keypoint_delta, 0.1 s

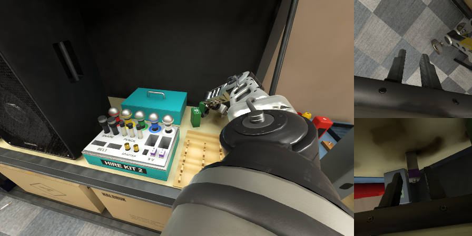R 289 480 713, 59 68 44, -60 0 80, 39. L -410 291 -328, -7 97 25, 97 0 25, 26. Base. Head -58 37. Camera 1342, 0 60 80, 100 0 0

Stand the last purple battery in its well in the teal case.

R500500500477500531523500469 L500500500500500500500500500 B500500500 E501500
